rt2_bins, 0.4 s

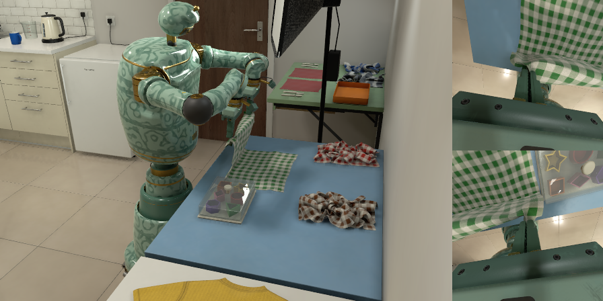R 348 -147 984, -12 -1 -99, -5 -100 1, 1. L 367 113 983, -10 1 -100, -6 -100 0, 2. Base. Camera 737 -1626 1638, -24 87 -43, 97 25 -2

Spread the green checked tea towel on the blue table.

0 150 128 104 129 139 128 254 151 128 103 129 140 128 253 128 128 128
